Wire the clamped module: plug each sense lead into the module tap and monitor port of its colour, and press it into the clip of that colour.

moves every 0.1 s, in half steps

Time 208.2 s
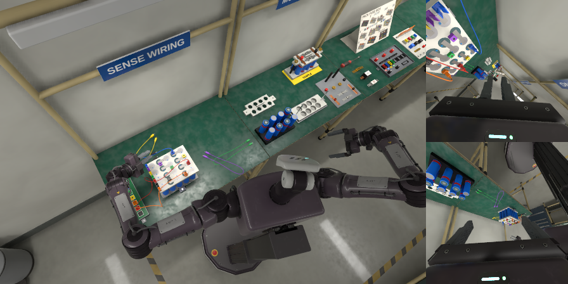C565 R661783387433574508489500401110e679695309 L437809378555541572471428563018e450743271

L479612555432480494500
L480602546431478503500
L481592537431478510500
L480582530434480514500
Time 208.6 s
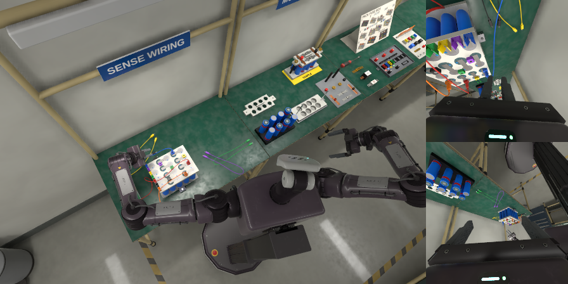C565 R661783387433574508489500401110e679695309 L433832389546573551458467585018e444751295

L483572527441482514500e503526628
L488564523449486512500
L490556520461488513500
L498554511476492508500
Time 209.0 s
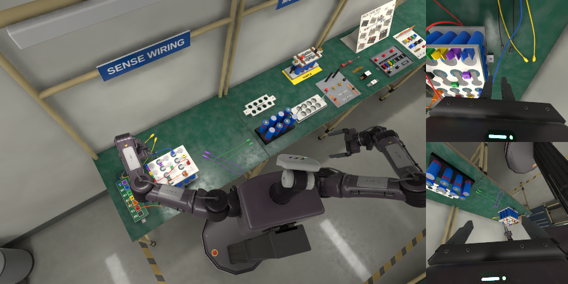C565 R662783387433574508489500401110e679695308 L430846394536590525451495587018e447757321

L502546504490498505500
L503528499496500502500
L501510498
hold
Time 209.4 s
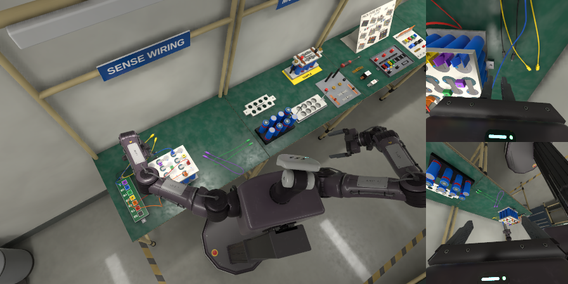C565 R662783387433574508489500401110e679695308 L430854395532593518449501586018e449760327

R501500498
hold
L506508502
L511522505
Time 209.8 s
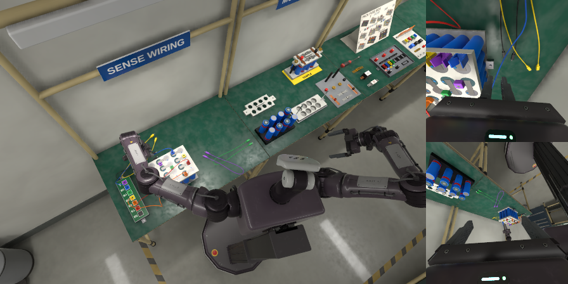C565 R662783387433574508489500401110e679695308 L430855395532593519449500586018e449760327

L514530504502498501500
L512528503
L511524502
L509522504
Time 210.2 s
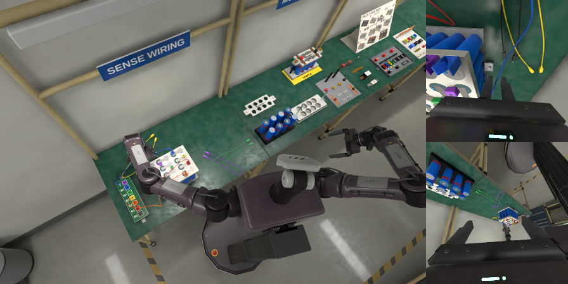C565 R662783387433574508489500401110e679695308 L433862397532593519448500586018e451763328

L506512502
hold
hold
L502498497501500498497
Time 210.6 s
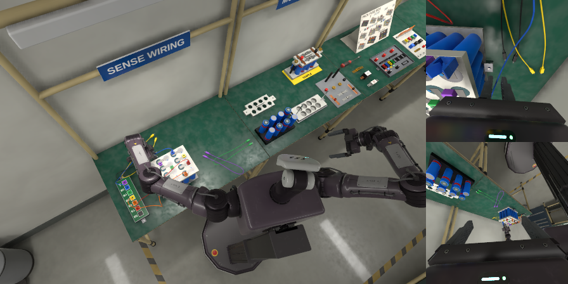C565 R662783387433574508489500401110e679695308 L433863397532593520448500586018e451764329

hold
hold
hold
L501498498500500500497
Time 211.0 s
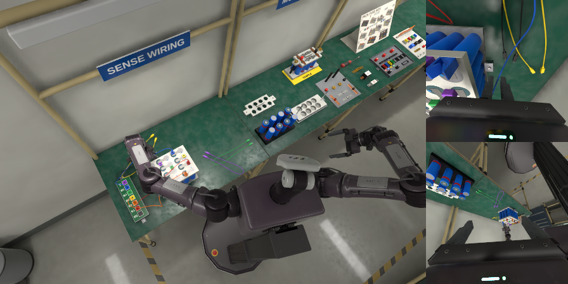C565 R662783387433574508489500401110e679695308 L433864397533592520448500586012e451765329

hold
L501498498499500502497
hold
L501498498502500501497
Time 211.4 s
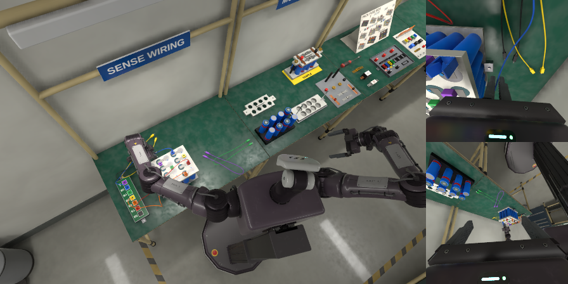C565 R662783387433574508489500401110e679695308 L433864397532593519448500586003e451764329

hold
hold
hold
L501472498498500506500
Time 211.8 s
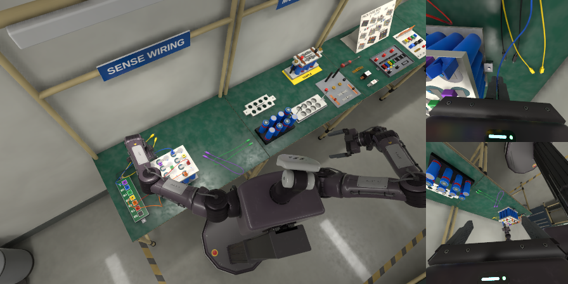C565 R662783387433574508489500401110e679695308 L433863397531593520448499586003e451764328

L499444497499498513496
L498426496501496517500
L500420496500496519500
L500420493499496521509
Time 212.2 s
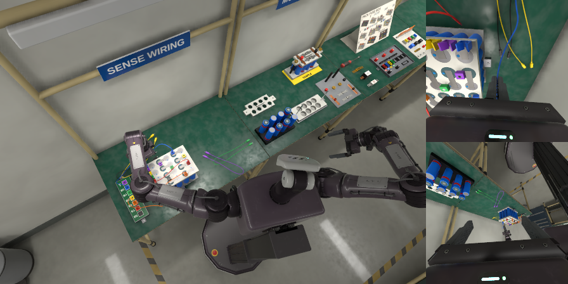C565 R662783386433574508489500401110e679695308 L433847397518596520447492584002e446757318

L500428486498496522500
L499458461499496523500
L496488436500496522500
L494510420500496522509
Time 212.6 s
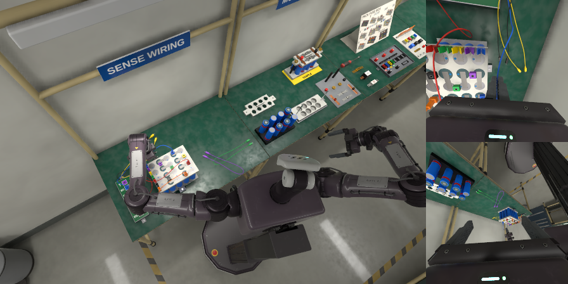C565 R662783387433574508489500401110e679695308 L432840389502598520446484583003e444752305

L493520422501496520500
L488534442501496517500
L484544466500498514500
L495544492499498509500
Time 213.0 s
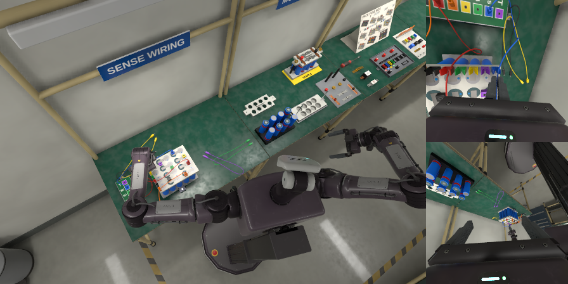C565 R662783386433574508489500401110e679695308 L429848376488597520447476581003e444751294

L506536509
L508532517
L506540523502502497513
L506540523
